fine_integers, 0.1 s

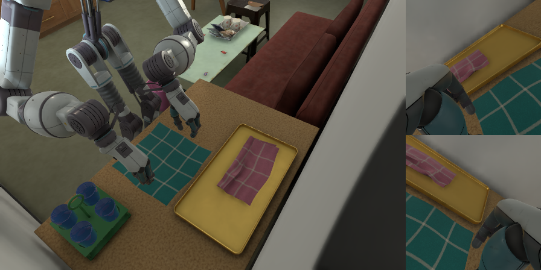R 501 -484 77, 0 0 -100, 99 -16 0, 26, tips 22 26 153, 22 90 155, 9 54 93. L 541 -248 81, 0 -1 -100, -99 16 0, 22, tips 21 -28 152, 22 -87 154, 9 -54 92. Base. Camera 898 -771 811, -31 56 -77, 89 46 -2
50144,-48371,7748,23905,20373,-7,2584,2171,2578,15344,2189,8998,15473,874,5406,9304,54097,-24819,8061,20306,-23935,84,2219,2124,-2786,15246,2244,-8663,15422,868,-5427,9168,0,0,0

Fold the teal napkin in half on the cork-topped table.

50303,-47967,6472,24004,20459,-141,2574,2187,2575,15343,2178,8968,15473,871,5407,9316,54144,-25224,6732,20303,-23823,-121,2508,2161,-2627,15278,2161,-9036,15486,912,-5448,9265,-18,-1,0
